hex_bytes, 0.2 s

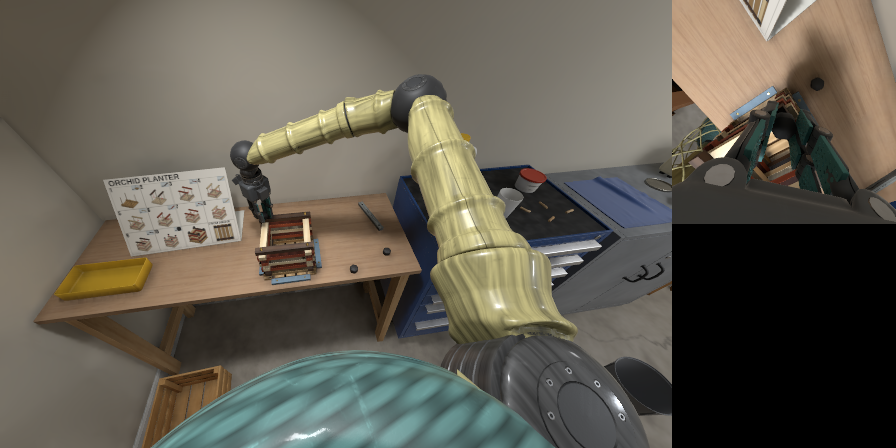R -265 604 637, 0 100 0, 65 0 76, 27. Base. Head -27 46. Camera 782, 0 72 69, 100 0 0

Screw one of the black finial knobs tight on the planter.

8008008008087FE7E6FFF800800800800800
